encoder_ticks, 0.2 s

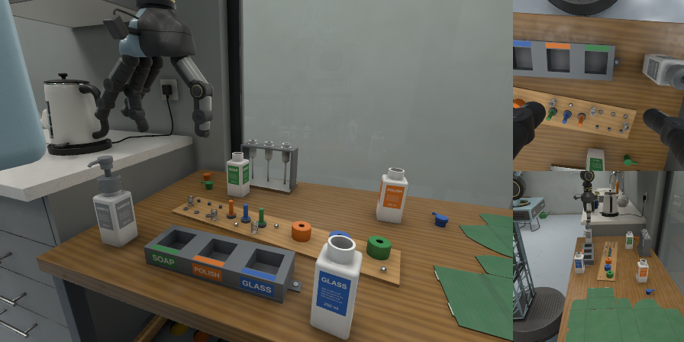R joints -11 22 4 132 -3 25 -73, 512 118 274, 0 1 -100, 0 100 1, 106, tips 0 -70 176, 30 124 157, 0 59 178, -30 125 157. Torso joints 644. Base. Camera 130 -193 339, 89 33 -32, 35 -94 0
1920,2303,2089,3553,2019,2335,1216,106,0,-70,176,30,124,157,0,59,178,-30,125,157,644,0,0,2048

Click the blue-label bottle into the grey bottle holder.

1998,2298,2086,3591,2008,2303,1148,88,0,-61,176,30,124,157,0,48,178,-30,124,156,644,0,0,2048
